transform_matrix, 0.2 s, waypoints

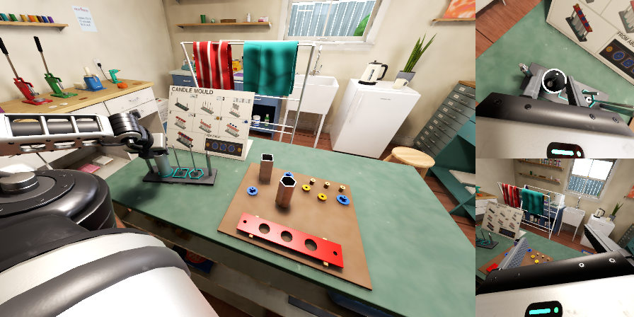R 394 -161 457, 74 66 -7, 63 -66 40, 110. L 277 593 119, 42 48 -77, 75 -66 0, 45. Base. Head 41 38. Camera 105 57 460, 60 52 -61, 66 -75 0
right matrix: -0.222 0.631 0.744 0.394 0.344 -0.663 0.665 -0.161 0.912 0.403 -0.070 0.457; gripper: 0.110
left matrix: 0.514 0.749 0.419 0.277 0.578 -0.663 0.476 0.593 0.634 -0.003 -0.773 0.119; gripper: 0.045
base: 0.000 0.000 0.000
head: 0.719 0.656

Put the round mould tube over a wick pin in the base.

right matrix: -0.222 0.631 0.744 0.394 0.344 -0.663 0.665 -0.161 0.912 0.404 -0.070 0.457
left matrix: 0.514 0.748 0.419 0.277 0.577 -0.663 0.476 0.593 0.634 -0.003 -0.773 0.117; gripper: 0.035
head: 0.717 0.656
